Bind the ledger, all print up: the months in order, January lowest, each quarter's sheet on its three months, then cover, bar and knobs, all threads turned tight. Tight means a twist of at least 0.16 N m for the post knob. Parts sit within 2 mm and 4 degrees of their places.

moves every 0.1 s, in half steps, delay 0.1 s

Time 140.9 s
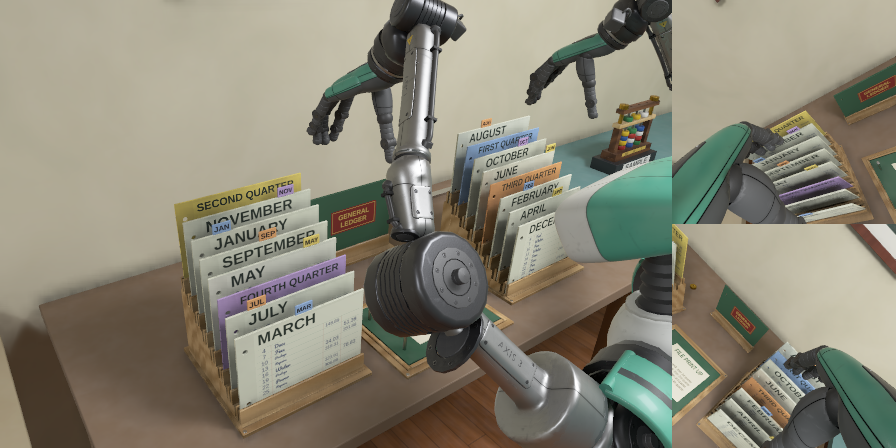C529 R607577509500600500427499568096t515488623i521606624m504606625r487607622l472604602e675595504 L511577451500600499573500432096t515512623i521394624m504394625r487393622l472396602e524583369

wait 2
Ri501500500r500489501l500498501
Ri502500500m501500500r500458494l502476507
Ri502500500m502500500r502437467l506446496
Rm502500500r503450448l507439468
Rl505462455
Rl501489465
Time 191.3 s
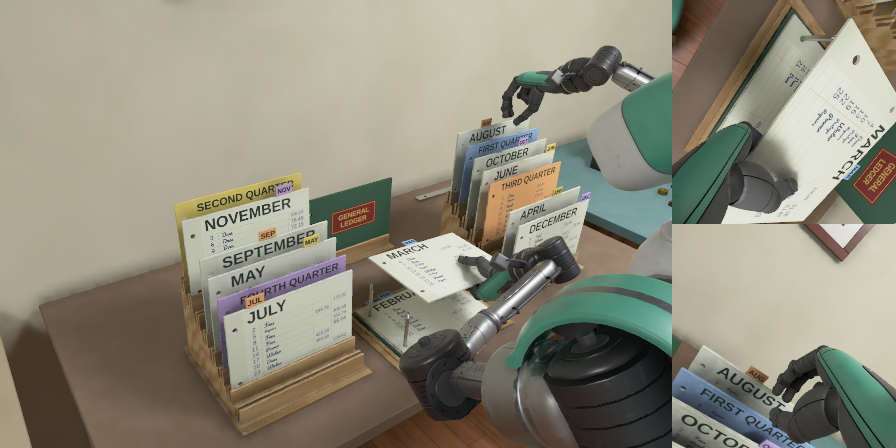C529 R601598557479593531448462576012t515533624i523560625m506560625r490540566l478539559e688591476 L568655492458507591520403517000t516461624i522447626m504449624r488451621l474452609e539637395

hold
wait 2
R498500499
Lt500471486i497524489l501501499
R498500499
Ll499500500
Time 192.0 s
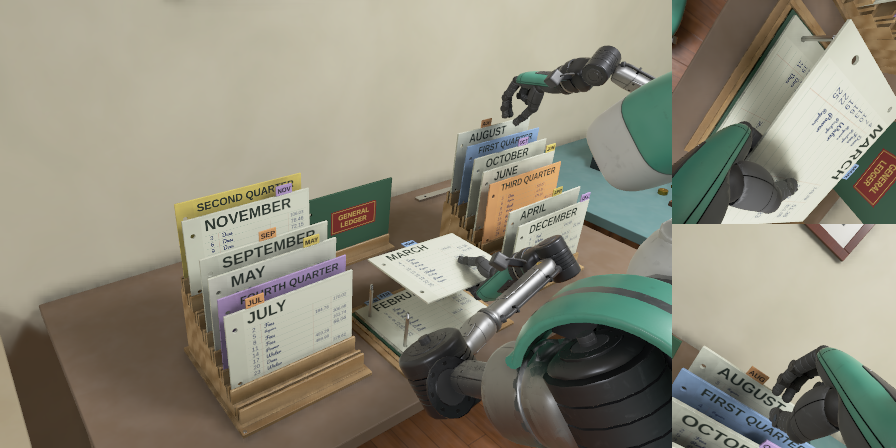C529 R601598556479593531448463577012t515533624i523560625m506560625r490540566l478539559e688591476 L568655493458507590520404517000t516461624i521447626m504449624r488452621l475453608e539636395

hold
hold
R498516503502500501500 L485508489503502499500e478496490
R496534507 L474518481506502497500e458494481
R494544506502500501500 L468524480507500495500e457500478
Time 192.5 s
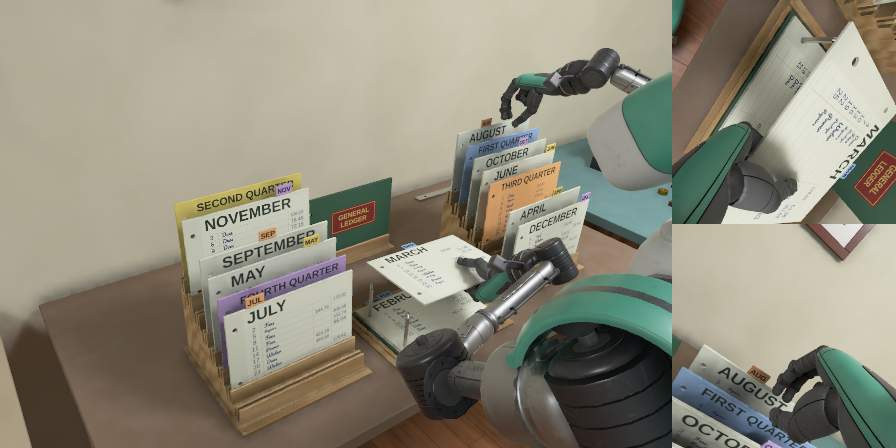C529 R600600557478592531448462576012t515533624i523560625m506560625r490540566l478539559e688591476 L566656491459506591520403516000t516461624i520447626m504449624r488452621l473453609e538636395

R495542504 L477524485505500496500
R498538503502500501500 L489514491
R501534503 L497504496m500504498r500502499
R502532501
R501528498
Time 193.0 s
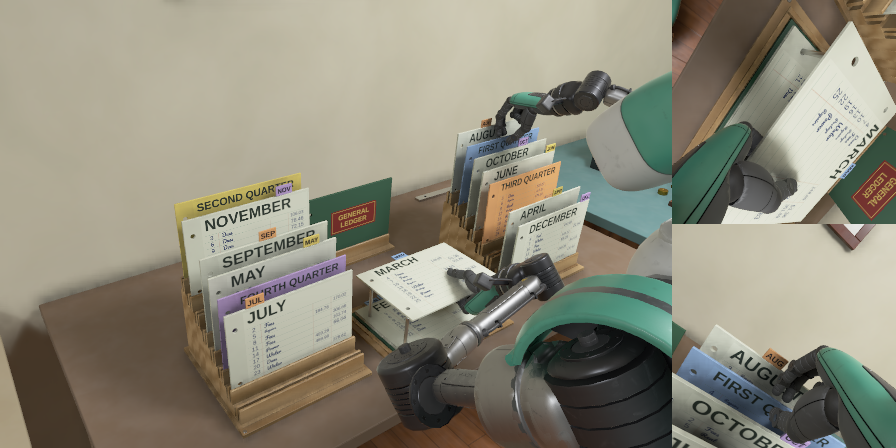C529 R599610558478592532448461576012t515533624i523560625m506560625r490540566l478539559e690592475 L562660489459505591517402513000t516461624i520447626m504449624r488452621l473453609e531637391

R501518498 L500500500
hold
R500500500
hold
Rt500503500i500498500m500498500
Rt500505500i500496500m500495500 L500504500
L502512501503500499500
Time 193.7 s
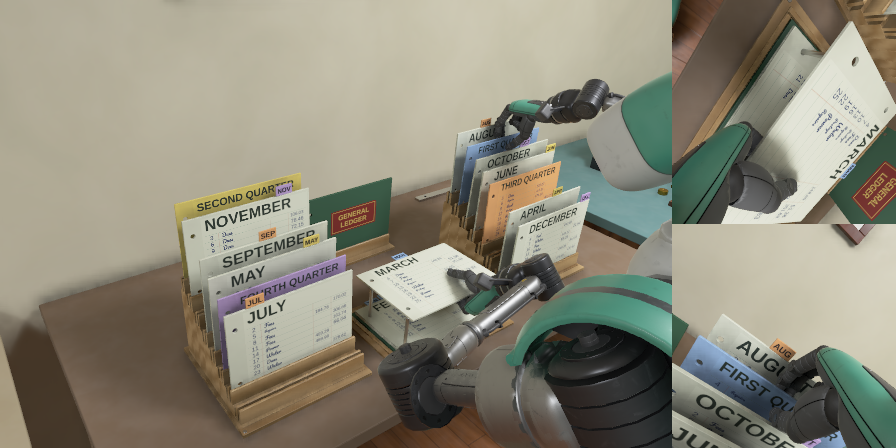C529 R599614558478592532448461576011t515534624i523560625m506560625r490540566l478539559e690592475 L563660489459505591517402513000t516461624i520447626m504449624r488452621l473453609e531637391

Rt500505500i500496500m500495500 L502518501t499471486
Rt500504500i500496500m500495500 L501520498
Rt500499500i500496500m500499500 L499520497
Rt500502499i500499500m500499499 L498520499
Rt502515495i499495498m499494497r500500499l501500499 L500520500
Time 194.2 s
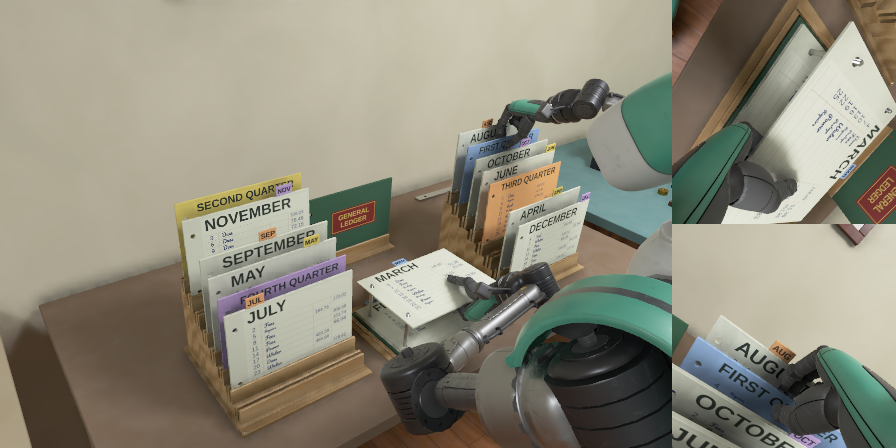C529 R599613558478592532448461576001t515538625i524555626m507554626r490540566l478539559e690592475 L563664489459504591517402512000t515461624i520447626m504449624r488452621l473453609e532638390

Rt503527489i498490495m499488494r500500497l501500497 L500520500
Rt504533484i497486493m498484491 L501512498
Rt504530485i496485493r500500497l501500497
Rm497484491r500500497l501501498
Rt503530485l501501498
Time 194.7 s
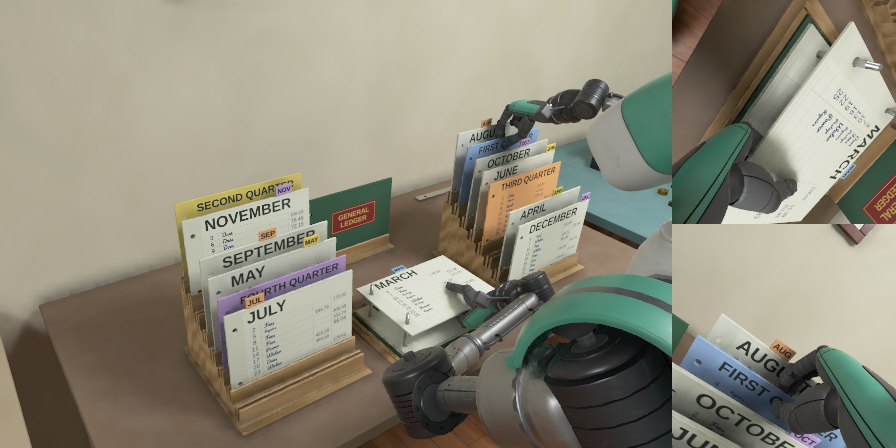C529 R599614558478592532448461576000t516542624i524554625m509554625r490540563l479539556e690592475 L563668489459504591517402512000t515461624i520447626m504449624r488452621l473453609e533639389

Rr500500497l500500498
hold
Rt505529485r500501497l500500498 L500500500501500498500t499478490i499519492m500503498r500501499
L498500499508500491500t499492498i500507498m500501500r500501500
R501494498 L498498499514500478500t500501500i499499500m500499500r500499500
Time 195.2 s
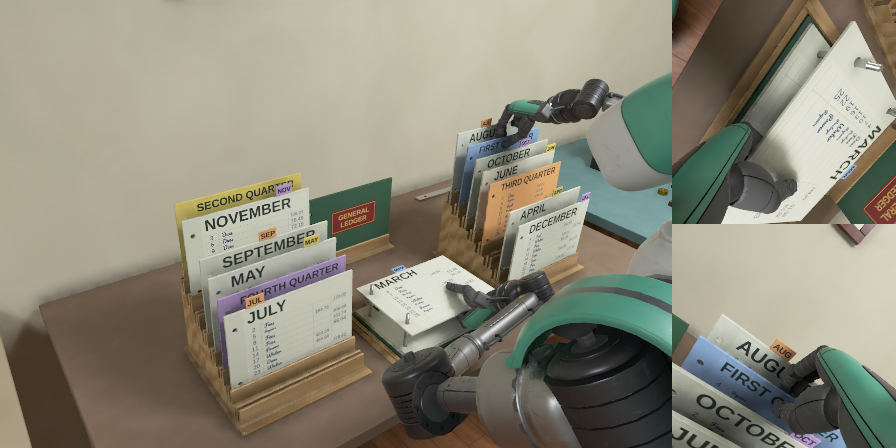C529 R599614558478592532448461576000t514542624i522554625m505554626r490540558l479540553e690592475 L563668489459504591515402511000t515461624i522447626m504449624r487451621l473453609e533639389

R500478500m500483490r500501498l500501499 L497498498519500474500t500501500m500499500l500499500
R500456500498500499500 L500494500518500476500t500501499i499498500m500498500r500498500l500497500
R496434503490500494500 L509492508513500489500t499501499i500494501m500497500r500497500l500497500
R489422503482500487500r500502499l500501499 L520490518508498502500t499504499i500494500m500494500r500492500l499492500
R469422490477500485500 L530490528504498509500t499511500i500488498m500489501r500484501l499484501
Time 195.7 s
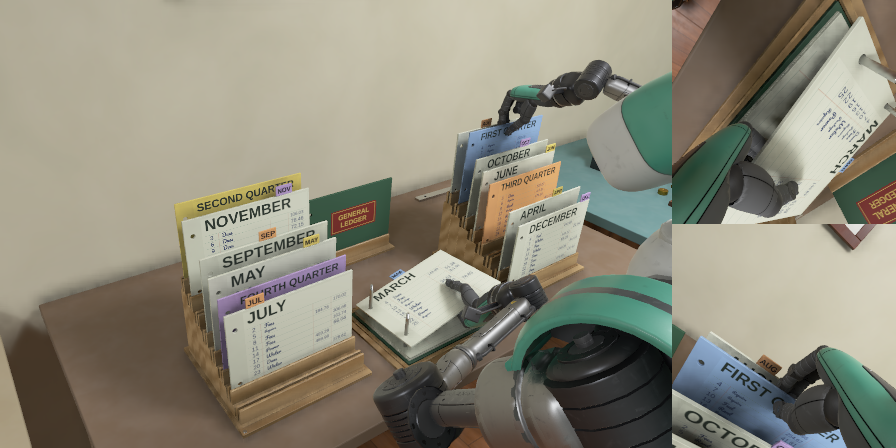C529 R599604558481594528447466578000t514542624i522555625m504554625r490541556l478541552e688591477 L564667490459498591499400498004t515464624i520445627m504446624r487449621l473450609e530642385

R447432472478500486500 L536488534503500511500t500515500i501483495m500488500r500481501l498481501
R427450454485500489500i498484493m501485492 L540492534502504505500t500510501i501477496m500488501l500488500
R417468444492500493500e441478531 L546496528503508499500t500504500i502479496l501492500
R412478439496500495500e445476524 L553498511502510497500i501495501l501495500
R412480439496500495500e442474522 L558498491500510496500i500507502m500498500l500496500e520506505
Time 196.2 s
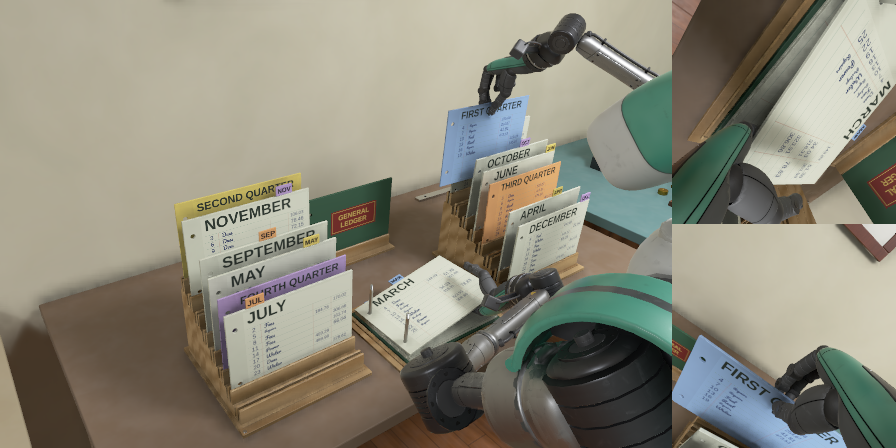C529 R584591549490598514444482581000t515542624i524554625m506553625r490543556l478542551e671586487 L574665498461494592504400495039t515478624i521418623m504429626r487429622l473429610e539640392

R412480439496500495500 L558502462497506496500i500510502e513522493
R411480441495500497500 L556504437495504497500i500507501e517542473
R410478440495500497500 L556500424i500505501e527550456
R412480437495500497500 L551500421501500503500e538556445
R416482432494500494500 L524486445511498509500i500503500e524542454
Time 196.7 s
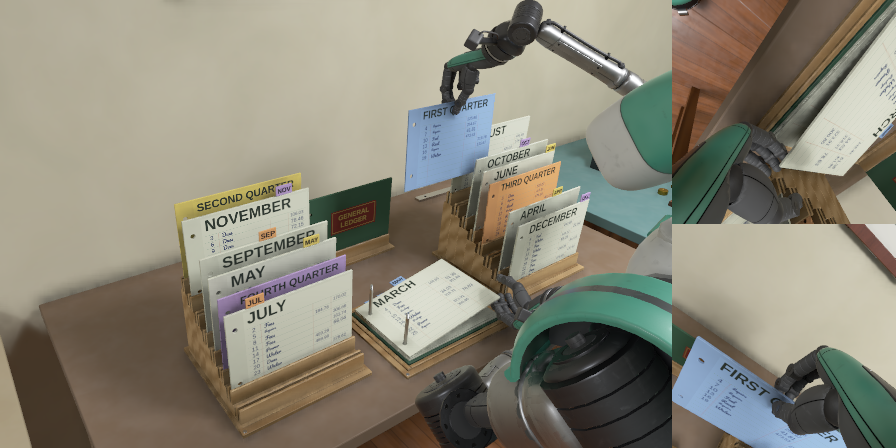C529 R561586533493599510444488582000t515542624i524554625m506553625r490543556l478542551e655580492 L589666485465497594501400497035t515478624i521428626m504428625r487428622l472427609e545647388

R424488432489500491500 L490466476522498514500e501522470
R441502430480500487500 L469456494526498519500i500500499e489514475
R461514430473500483500 L463456496529498521500i500499500e484512475
R481518432470500481500 L463458493530498524500e481510473
R491520435471500479500 L465462489530498524500e479508472
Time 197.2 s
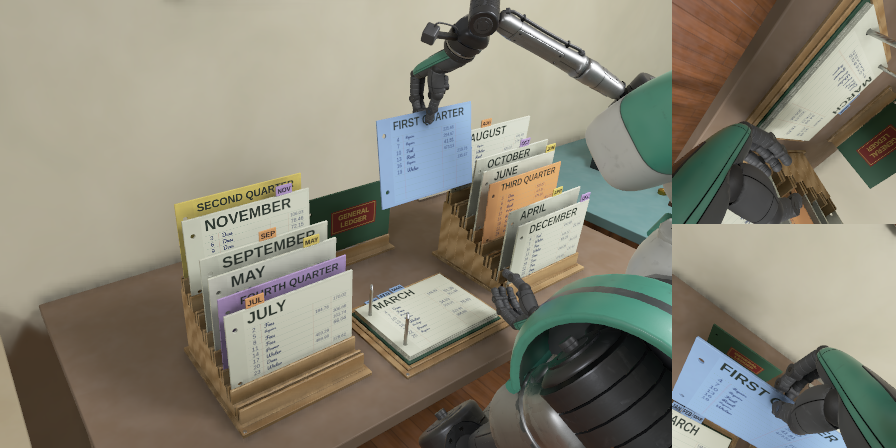C529 R546587515504600494444507582000t515542624i524553625m506553625r490543556l478542551e636574492 L584656479466473590515404477034t515478624i521429625m504428625r487428622l472426609e546653379

R494522437469500478500 L466466488531498522500e474504476
R491524438469500478500 L462470486531498522500
R492524441469500478500 L459472486529498521500
R494524442471500479500e471492491 L461474487529498521500
R496518450475500484500e481478489 L462472486531498522500
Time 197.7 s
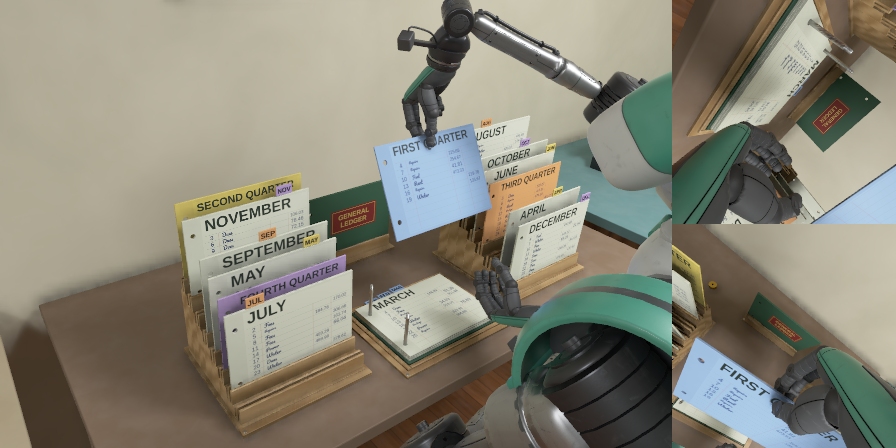C529 R544593498522592467448540576000t515541624i524553625m506553625r490543556l478542551e625573491 L575647476472445579533418454034t515478624i521429626m504428625r487428622l472426609e538654374

R498512462482500487500e487480490 L462472486531498522500
R499506481e494488494 L462472486529498521500
R499502493 L464474487528498520500
L471478491522498517500
L476482493517498514500
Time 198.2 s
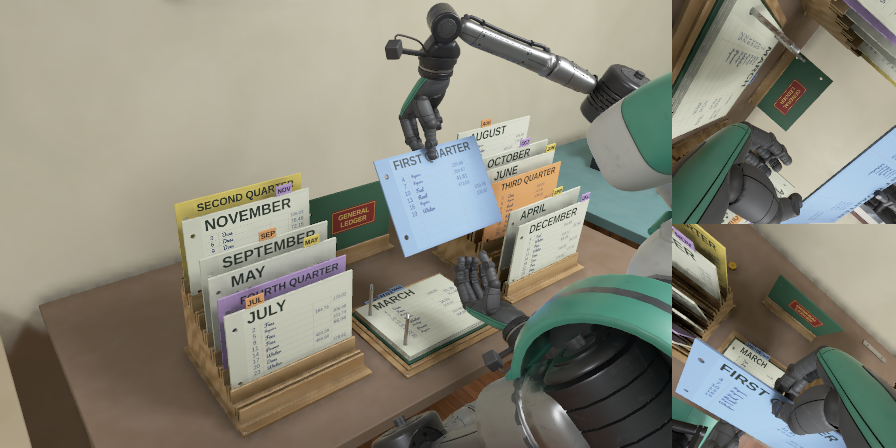C529 R544595491529586458451551571000t515541624i524553625m506553625r490543556l478542551e622570489 L566639472484422561548440436034t515478624i521429626m504428625r487428622l472426609e529650372

L489490496509500508500
hold
L501500498
hold
R500500500498500499500 L500500500t500498500i500504500m500503500r500504499l500502500
L502508508494500494500t500492500i500506500m500509500r500506499l500508500
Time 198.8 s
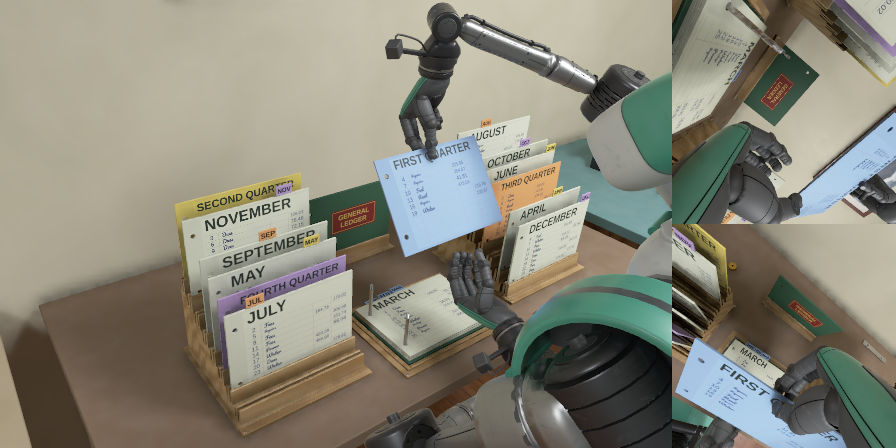C529 R544595491529586458451551571000t515541624i524553625m506553625r490543556l478542551e622570489 L564637471487418556550446433034t515478624i521429626m504429625r487429622l472427609e527649372

L506518517485500487500t500489500i500506500m500511500r500506500l500510500
L511524522478500483500t500496500i500506500m500505500r500505500l500505500
L512528527472500480500t500497500i500505500m500503500r500505500l500504500
L513530530472500477500i500502499r500504500
Rt503530485 L513530530472500477500t501488497i499506498m500505499
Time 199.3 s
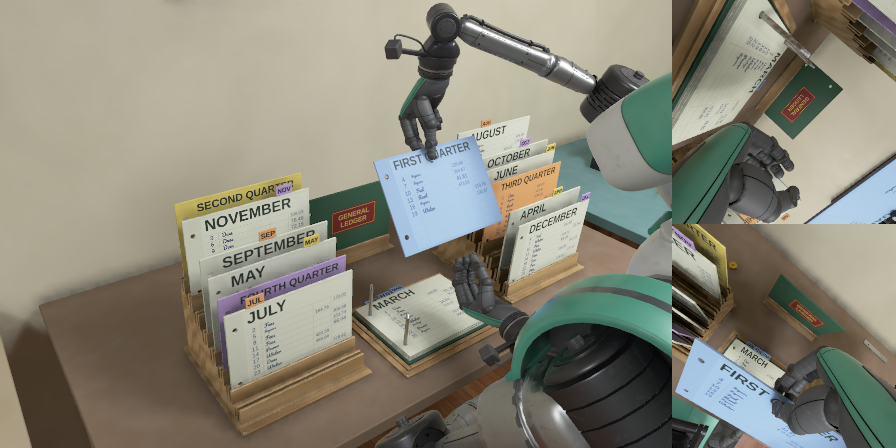C529 R544595491529586457452552571000t515541624i524553625m506553625r490543556l478542551e622570489 L566643476477431569542429443016t515469624i521438626m504438626r487438621l472436610e531651372

L513530530472502477500t500498500i500501500m500501500
L513530530469502478500t501493498i500505499m500502499
L510530531469502478500t500504501i500498501m500498500
L513530530472502477500t500503501m500499500
L510530531472500477500e520492525
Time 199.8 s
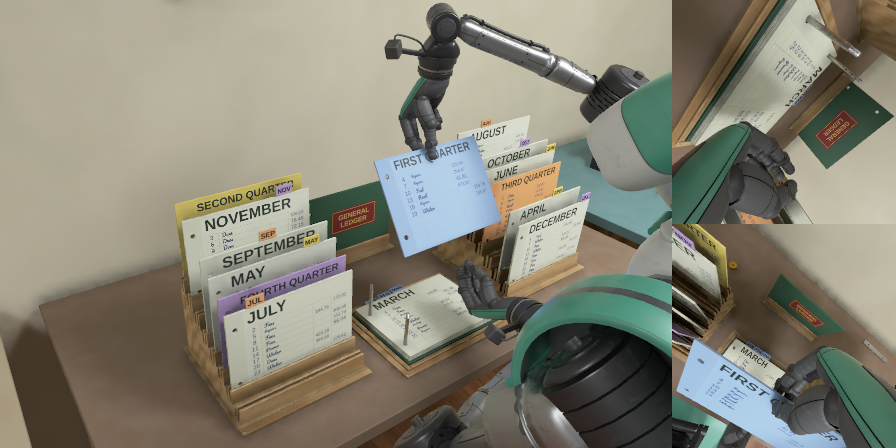C529 R544595491529586457452552571000t515541624i524553625m506553625r490543556l478542551e622570489 L568652485467457584526410464008t516464623i521441625m504440625r487439622l472437610e537652375

L512528532472500477500e513484535
L509528533472502477500e505476540
L511530529472502480500e501472539
L508528523478502483500e499474534
L505530516484500488500e503484520
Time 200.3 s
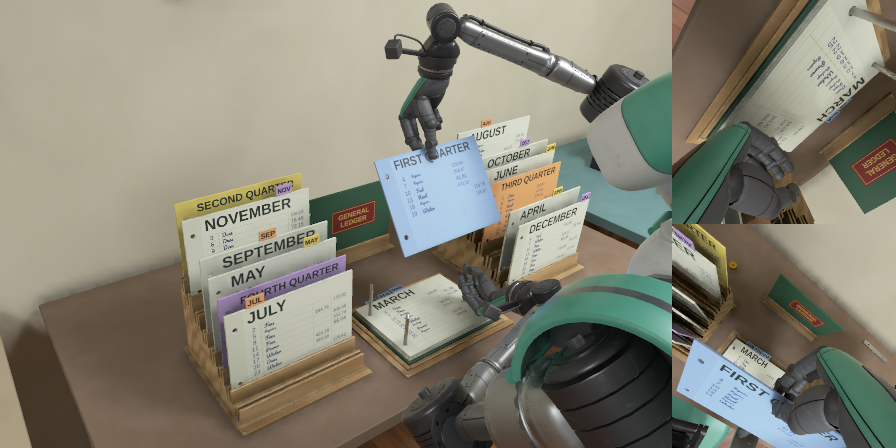C529 R544595491529586457452552571000t515541624i524553625m506553625r490543556l478542551e622570489 L571661493462485591508401487012t515467624i521439625m504440625r487439622l472437610e540648384

L501530507492500493500
L501524503
L501516498
hold
Lm500498501
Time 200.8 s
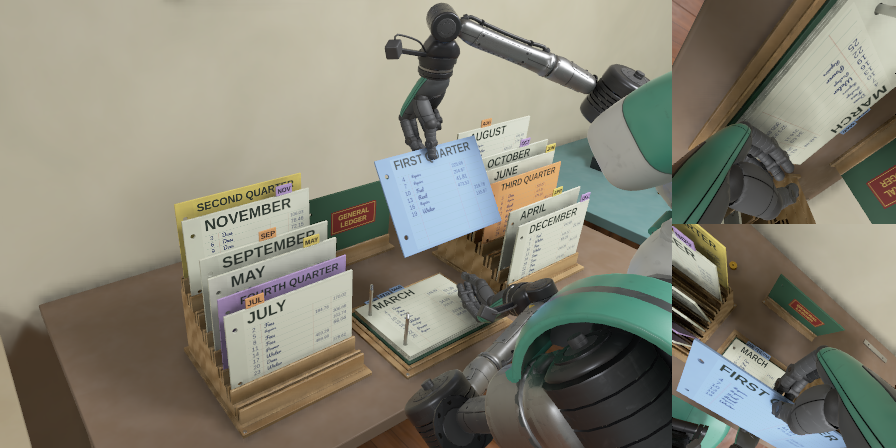C529 R544595491529586457452552571000t515541624i524553625m506553625r490543556l478542551e622570489 L571667495462491592503400492011t515467624i521439625m504441625r487439622l472437610e541647386

Lm500497501
hold
L500504500m500496501
L500506500
hold
Lm500495501
hold
Lm500494501
Lm499493501
L499506497
L500506496m499492502
L503506495m499492502
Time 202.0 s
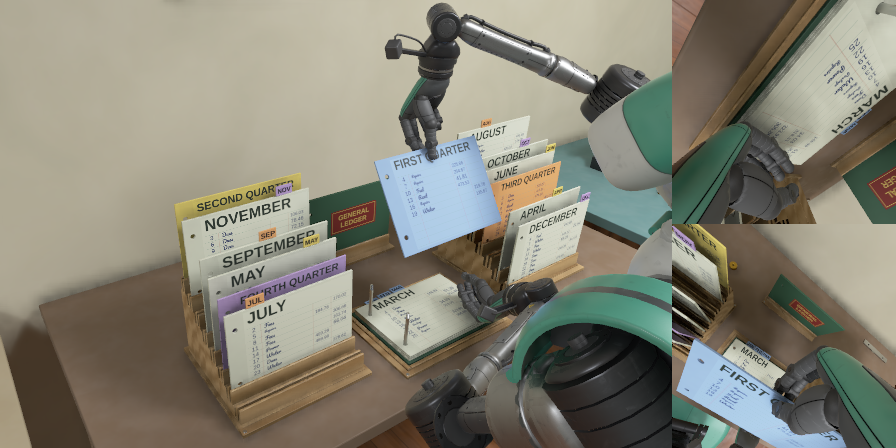C529 R544595491529586457452552571000t515541624i524553625m506553625r490543556l478542551e622570489 L572667495462492592503400492011t515467624i521439625m504442624r487439622l472437610e541647386

L504506493m500491502
L504502493
R500498500 L503496495
L502484497m499492502
L501474498
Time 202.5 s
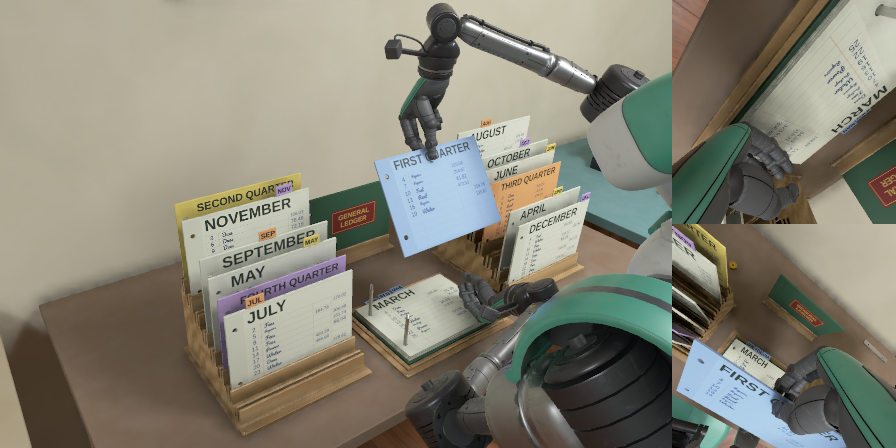C529 R544595491529586457452552571000t515541624i524553625m506553625r490543556l478542551e622570489 L572667494462491592503400492012t515467624i521439625m504439625r487439622l472437610e541647386

L501476498m500501500
Lm501506499
hold
Lm500504499
L498498499502500501500t500503500i500497500m500499499r500497500l500497500
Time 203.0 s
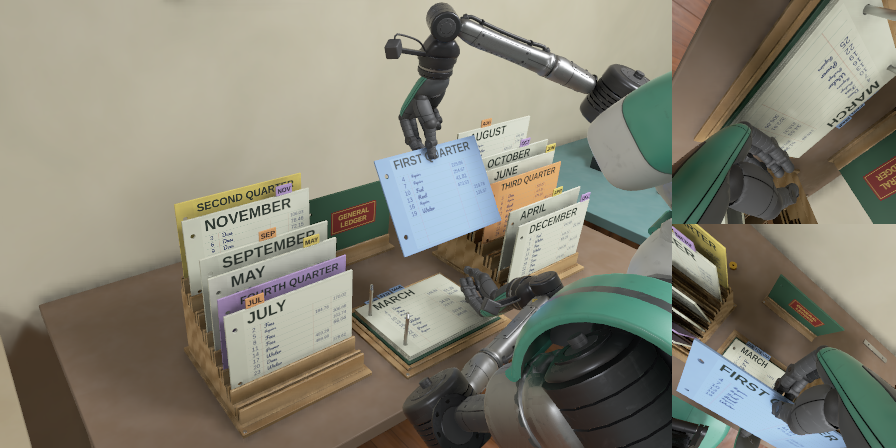C529 R544595491529586457452552571000t515541624i524553625m506553625r490543556l478542551e622570489 L572663494462491592503400492013t515467624i521439625m504438626r487439622l472437610e540646386

L498492492508500507500t500509500i500491500m500492499r500491500l501492500
L494482483515500513500t500511500i500490500m500490500r500491500l501491500
L491476475522500517500t500508500r500493500l500492500
L489472471526498519500
L490470469527498522500r500498500
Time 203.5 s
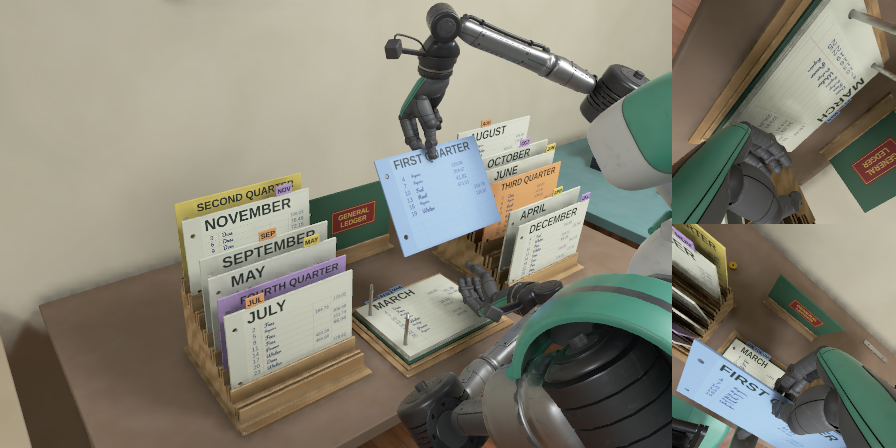C529 R544595491529586457452552571000t515541624i524553625m506553625r490543556l478542551e622570489 L571660491463480591511402483032t515477624i521430625m504430625r487430622l473428610e538647384

L489468471528498523500
L487468470530500524500
L487468470529500521500
L487468470529498521500
L489470471528498523500
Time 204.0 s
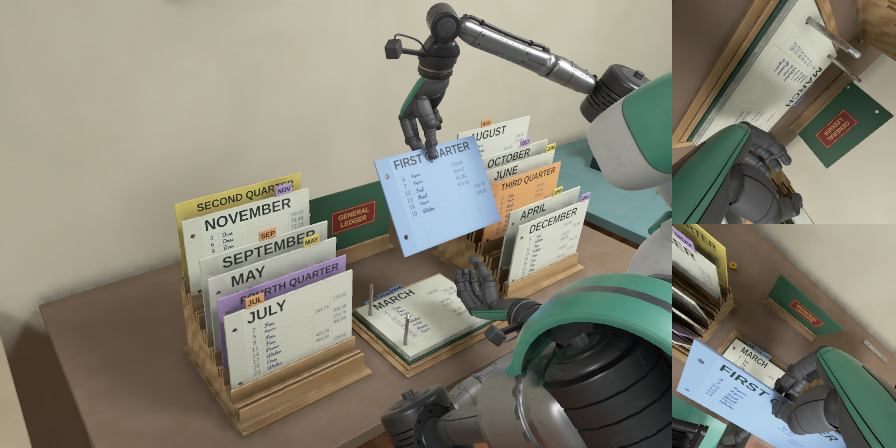C529 R544595491529586457452552571000t515541624i524553625m506553625r490543556l478542551e622570489 L568650483469451582529413459034t515478624i521429625m504429625r487428622l472426610e532647379

Ri496485492m499486492 L490468469528498523500
L487468470528500523500
L488468473529500521500
Rt504531484i496486493m501485491 L488470473528498520500
L490474476522498517500e485488503
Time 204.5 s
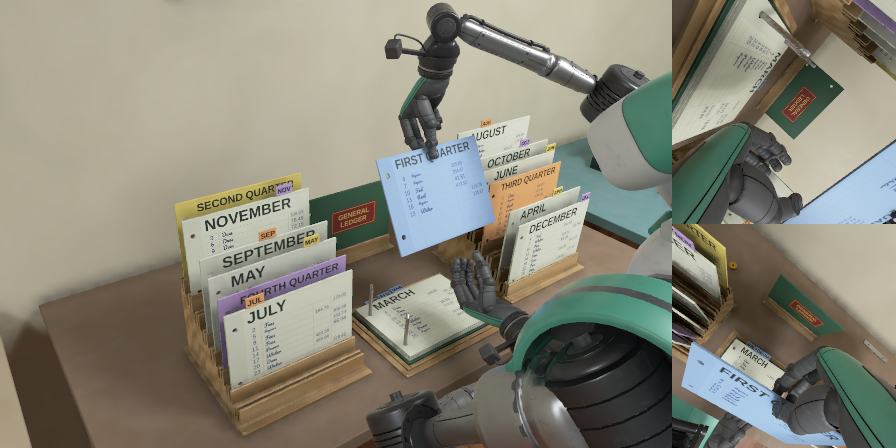C529 R544595491529586457452552571000t514541624i524552624m503553625r490543556l478542551e622570489 L566642475479429568543431442034t515478624i521429625m504429625r487428622l472426610e527645377

L494482483517500514500
Ri493487494m498487494 L496490491
hold
Rt504532483m496488494
Ri500488495
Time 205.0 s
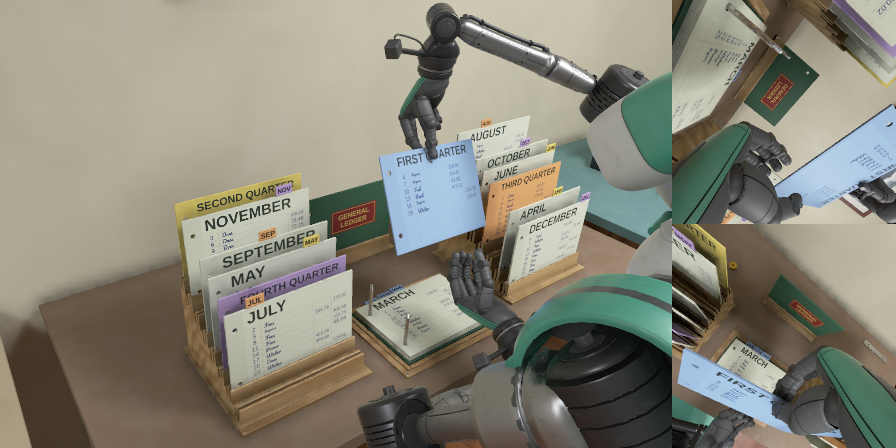C529 R544595491529586457452552571000t514540624i521552624m509553625r490543556l478542551e622570489 L564637471487418556550446432034t515478624i521429625m504429625r487428622l472426610e524644377

L499496506502498501500t500497500i500503500m500503500r500503500l500502500
Ri500488494m498486493 L490478531507492508500t500495500i500505500m500505500r500505500l500504500
L478456559512488516500t500495500i500505500m500505500r500505500l500504500
L479434571509490517500t500496500i500506500m500505500r500505500l500505500
L481422567505492512500t500496500i500506500m500505500r500505500l500505500
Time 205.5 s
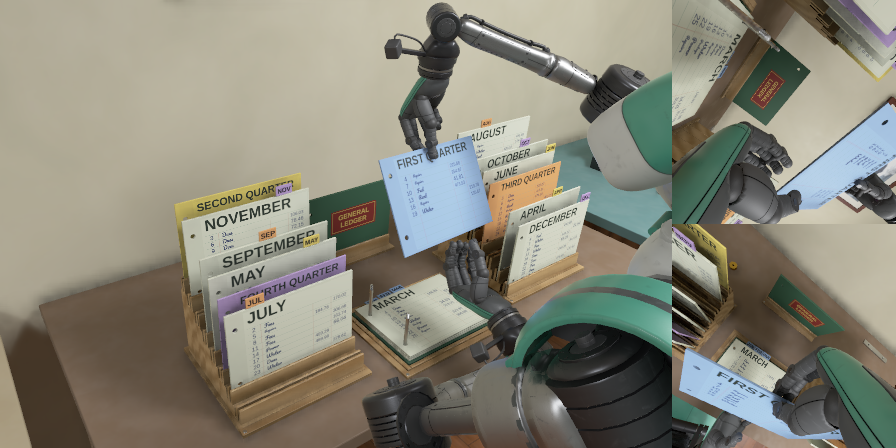C529 R544595491529586457452552571000t514541624i523552624m507553625r490543556l478542551e622570489 L562633476489415552556452433025t515474624i521433626m504433625r487432622l472430610e526642381

L487424552t500496500i500506500m500505500r500505500l500506500
L493436537t500496500i500506500m500505500r500505500l500506500
L498462520500500500500t500496500i500506500m500505500r500505500l500506500
Lt500496500i500506500m500506500r500505500l500506500
L500498500t500496500i500506500m500506500r500505500l500506500
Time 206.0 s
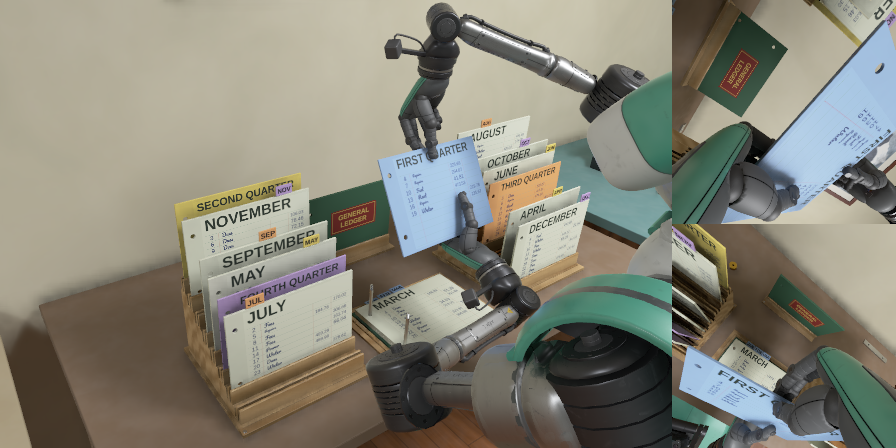C529 R544595491529586457452552571000t514541624i523552624m507553625r490543556l478542551e622570489 L559616488492413549561457434011t515468624i521442626m504441626r487440622l472438610e527636389

Lt500496500i500506500m500506500r500506500l500506500
Lt500495500m500505499r500506500l501505499
Rt506531484i498487494m498485491 Lt500499500m500501499r500505500
Lt501488496i499508497m500502498r500506500l500505500
Lt502477490i499514494m500505497
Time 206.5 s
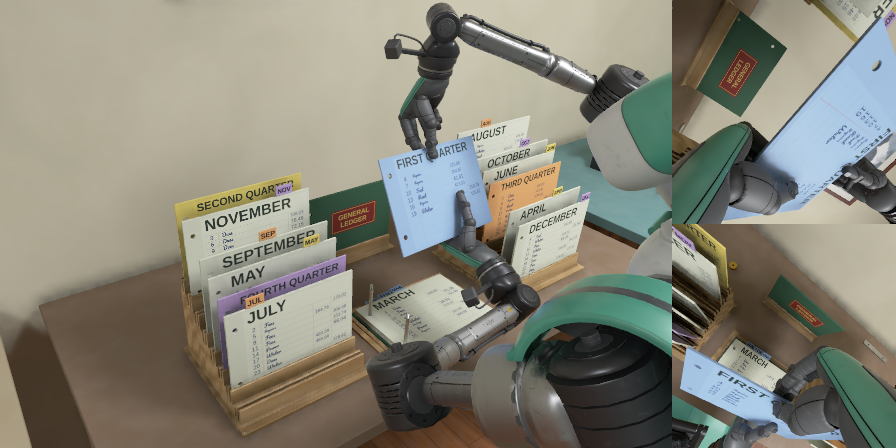C529 R544595491529586457452552571000t514541624i523552624m507553625r490543556l478542551e622570489 L559616489492413549561457434001t515464625i521448626m504448625r487449622l473447609e527636389

Lt504469484i498518491m501508496r501505498
Lt503471485r501506497
Rt504525489i496490495m498489494 Lt503470486i497519491m501507497
Rt501509497i499497498m499496498
Rt500499500i501500500m500501500
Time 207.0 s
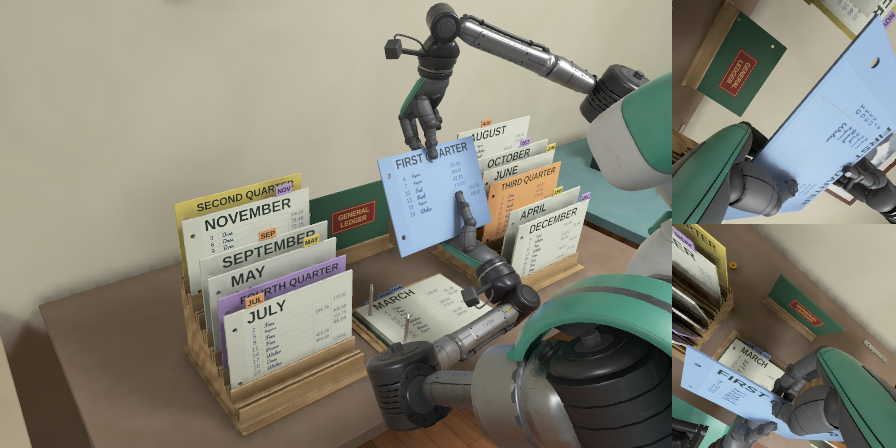C529 R544595491529586457452552571000t515541624i524552624m507553625r490543556l478542551e622570489 L559616489492413549561457434000t516462624i523449626m505450624r487452622l472451610e527636389

Rt500499500i501501500 Li498520491
Rt500499499i500501500m501502500
Rt499499499i500502500m500503500 Lt502472486i498522490m500507496
Rt500496499i500505500m500506500r500499501l500499501
Rt500495500i500506500r500499502
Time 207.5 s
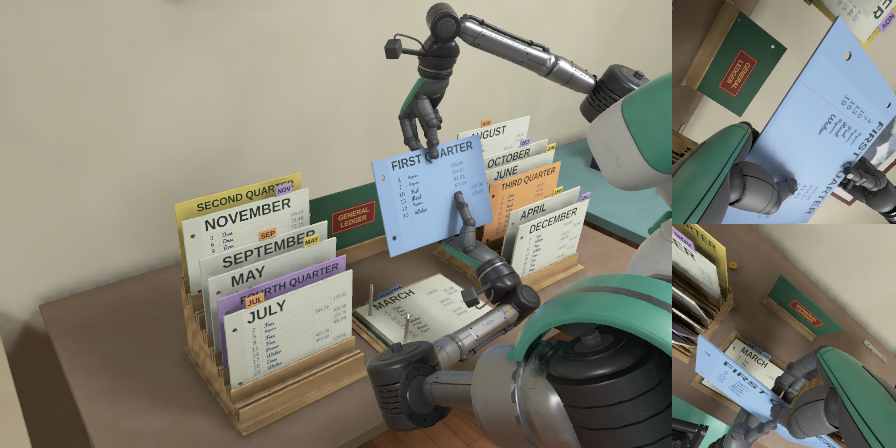C529 R544595491529586457452552571003t515537624i525555625m508555625r490543556l478542551e622570489 L559616489492413549561457434000t516460624i520448626m505450624r487453621l472451609e527636389

Rt500497500i499505500m499503500r500498506l501498505
Ri499501501r500499504l501499503
Ri499500501l501499506
Rr500498503
R500498500r500498503l500499504
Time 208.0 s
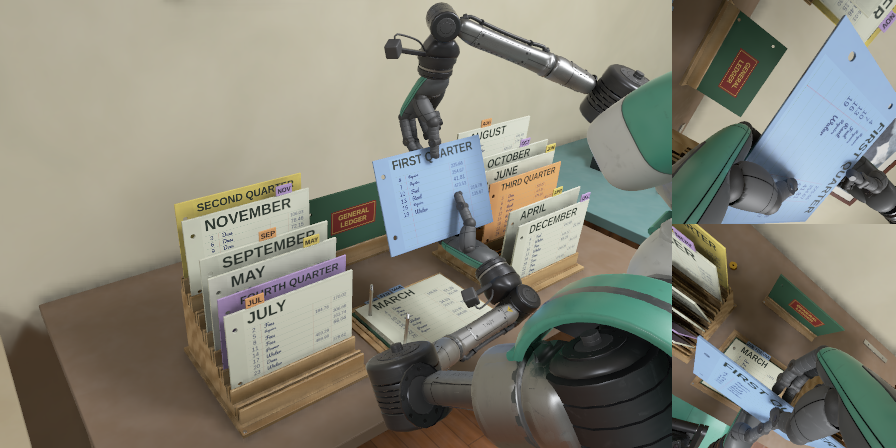C529 R544595491529586457452552571012t515533624i524560625m506560625r490541561l479540556e622570489 L559616489492413549561457434000t517461624i522448626m505450624r487453621l472451609e527636389

R496486507r500499503l500500502
R492470514502500501500 L501502498
R492448527503500502500r500500502 L502522488497500498500e498504495
R503436536507500504500r500501501e494460483 L506544481491500495500e500512488
R543460533516500512500r500501501e560474504 L509548484483498490500
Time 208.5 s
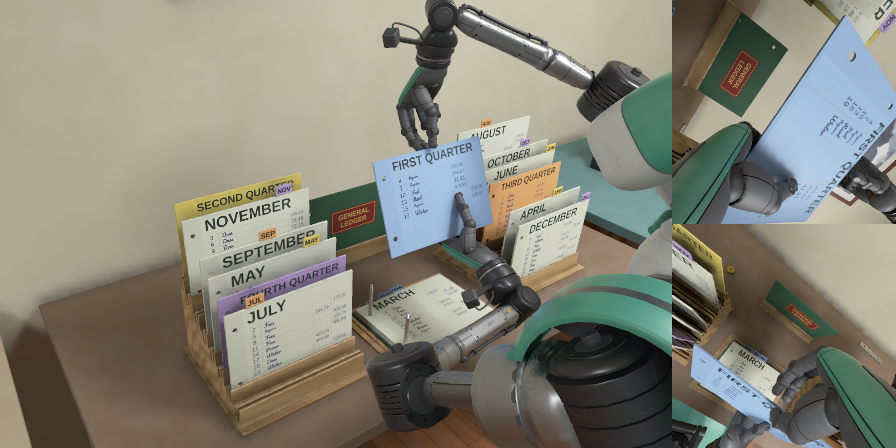C529 R543589494529586458451551571012t515533624i524560625m506560625r491539565l479539560e619567487 L559618488492414550561456434000t517461624i522448626m505450624r487453621l472451609e527636388

R590498523524500518500e627508528 L512540495476498486500
R623524518529500521500e660534530 L517534503470498483500
R628526517531500522500e662544513 L516532504469496482500t501472486i497522489r502504498
R624530517531500522500 L514532503470496481500
R617532515529500521500 L510530503470496481500
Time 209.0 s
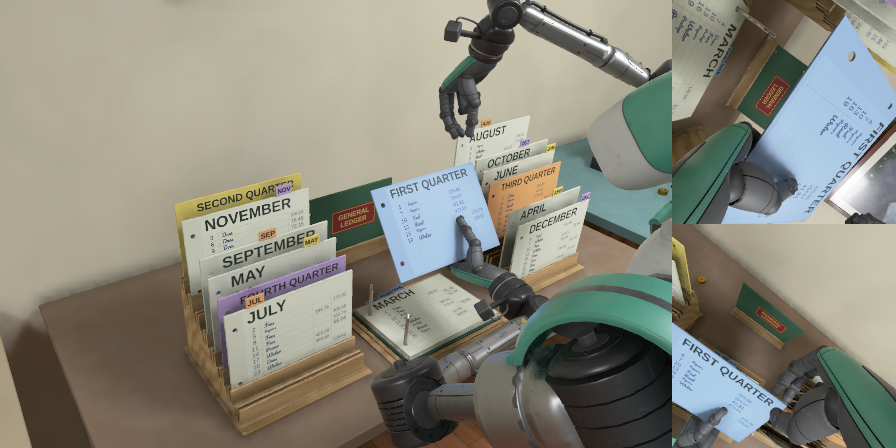C529 R561588501517595475446530579012t515533624i524560625m506560625r491540566l479539560e648569491 L562629487482426565556438445000t517461624i522448626m505450624r487453621l472451609e529640385

R615540521529500518500 L509532505470498481500
R613546527529500518500 L510532506469498482500
R608554536527500517500 L512530507469496482500t500472486r500503498
R602560543527500517500 L513530505469496482500
R594568548525500516500 L509530505470496481500
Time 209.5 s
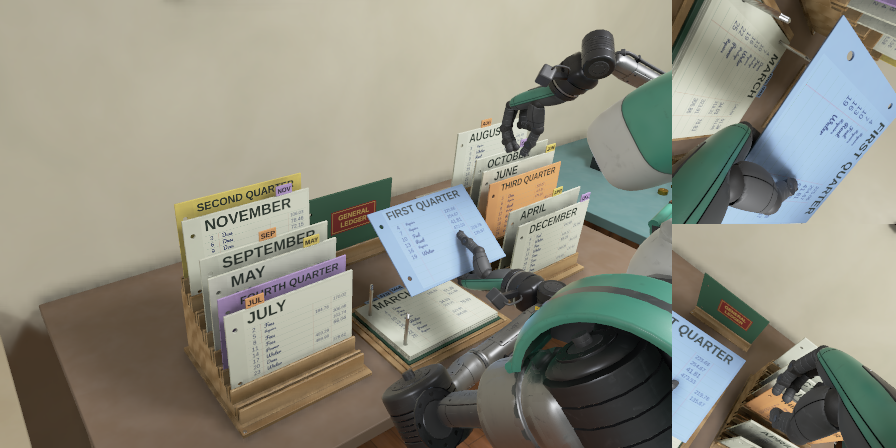C529 R592600509497600504444495583012t515533624i524560625m506560625r491540566l479539560e685588479 L564639489469453583544416469000t517461624i522448626m505450624r488453621l472451609e534644385

R588572552522500517500e585568385 L508532507470496481500
R584572551521500516500e566562386 L508532507469496482500e515494518
R577568550522500514500e549552392 L509530508469498482500e507482525
R565558543518500513500 L509528508470498481500e503476527
R549542532515500511500 L509528508471496482500e506474526
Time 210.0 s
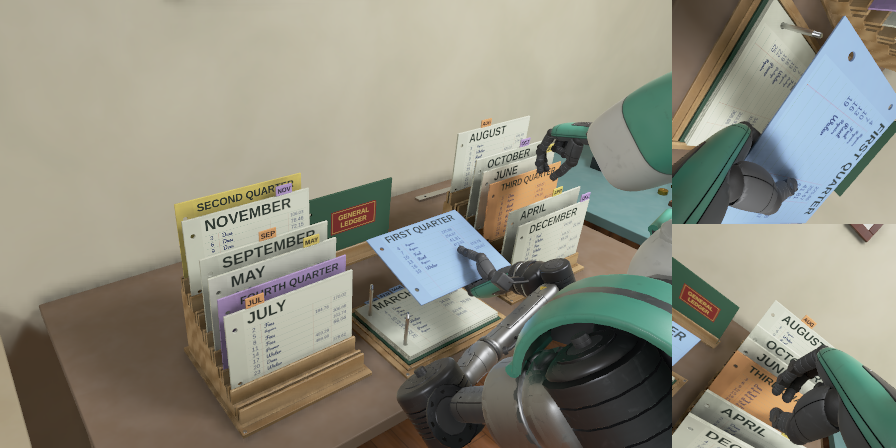C529 R614617523483595525446470579012t515533624i524560625m506560625r491540566l479539560e705605451 L566649491461483591530405495000t516461624i522448626m505450624r488453621l472451609e538643389

R527524517 L506524506476498486500e505478524
L504518505481498489500e504484518
L501508503488498493500e503490511
L502502501
hold
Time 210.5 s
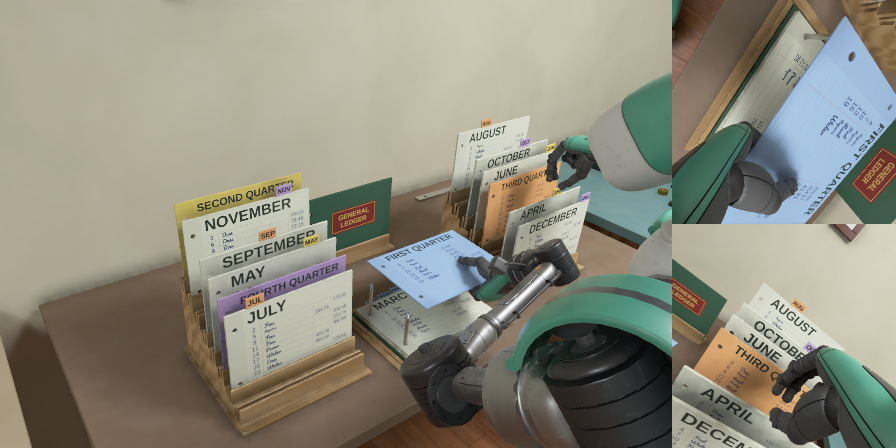C529 R621623527478593531448462576012t515533624i524560625m506560625r491540566l479539560e708608443 L568655492458505591519403515000t516461624i522448626m505450624r488453621l472451609e540638394

L500500500
R500500500 L498500499
R495514504 L488506493497502496500e479496493
R493532508 L477516485498504492500e457490487
R491542509 L473520483498504492500e452484487
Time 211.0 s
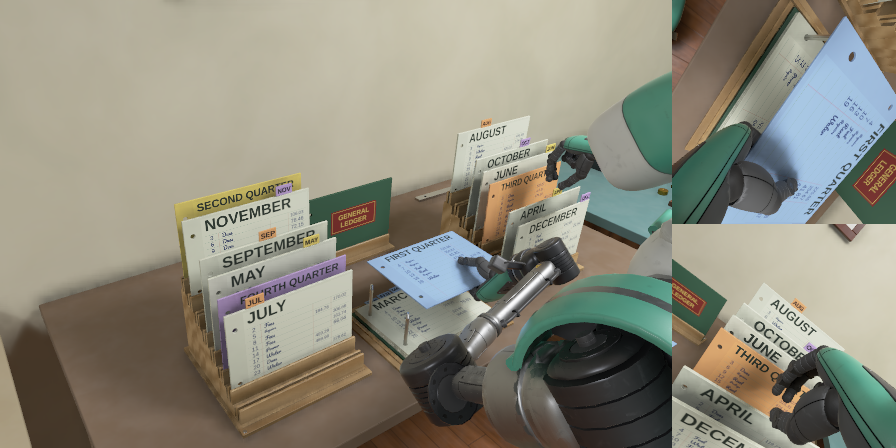C529 R620624528478593531448462576012t515533624i524560625m506560625r491540566l479539560e708608443 L567656492459507591518403516000t516461624i522448626m505450624r488453621l472451609e538638394

R491542509 L478522486497504494500e461484492
R494538506 L488514493e479488497
R498536503
R499532502
R500530500 Lt500473487i497523489
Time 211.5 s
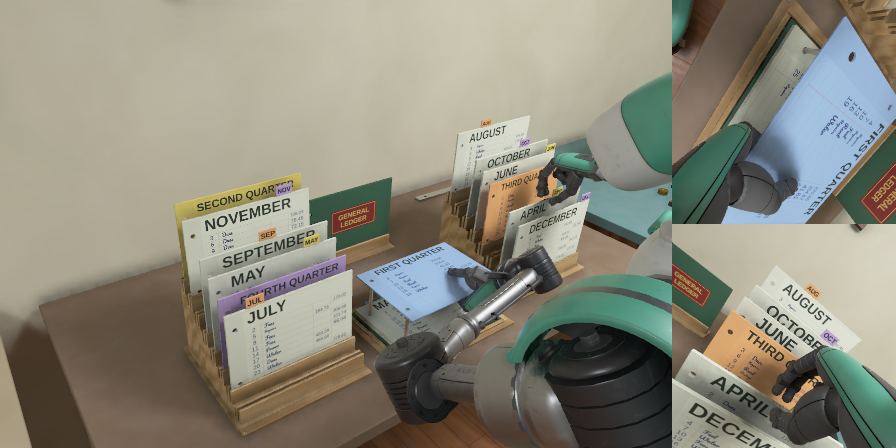C529 R618634530478593531448462577012t515533624i524560625m506560625r491540566l479539560e708608444 L563660489462510592514402517000t516461624i522448626m505450624r488453621l472451609e530635392

R500520500
hold
hold
hold
Rt500504501i500495500m500496501 L501502498499498502500
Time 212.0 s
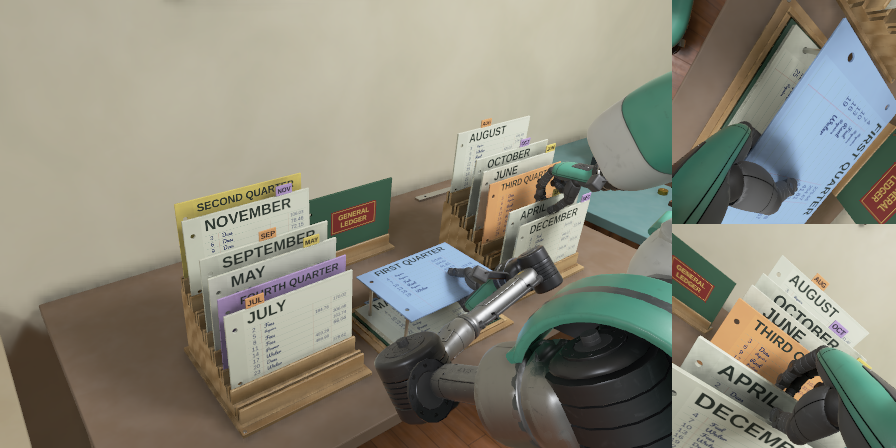C529 R618639530478593531448462577012t515533624i524560625m506560625r491540566l479539560e708608444 L563660489461511592514402517000t516461624i521448626m505450624r488453621l472451609e530635392

L501504498500498504500
Rt500504500i500494500m500495500 L502506501500498504500
Rt500506500i500494500m500494500 L502510501
Rt500506500m500494500 L500516500499498502500t499473487i498524488r500502499
Rt501507497i499496498m500497498 L499520497
